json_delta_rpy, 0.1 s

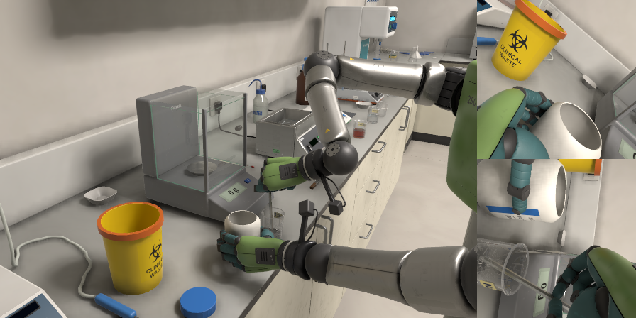R 542 -115 1012, 22 -74 -63, 97 25 5, 0, tips 18 37 106, 19 52 108, 7 45 63, -10 43 56, -22 42 51. L 605 11 965, 23 -93 -27, -97 -24 1, 72, tips 15 -4 124, 21 -91 125, 4 -91 125, -12 -90 122, -27 -87 109. Camera 623 745 1448, -1 -92 -38, -100 1 0

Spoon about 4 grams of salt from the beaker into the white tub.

{"right": {"position": {"x": 0.8, "y": -4.8, "z": 0.8}, "rotation": {"roll": 2.9, "pitch": 0.3, "yaw": 0.0}}, "left": {"position": {"x": 0.0, "y": -0.1, "z": 0.0}, "grip": 0.59}}
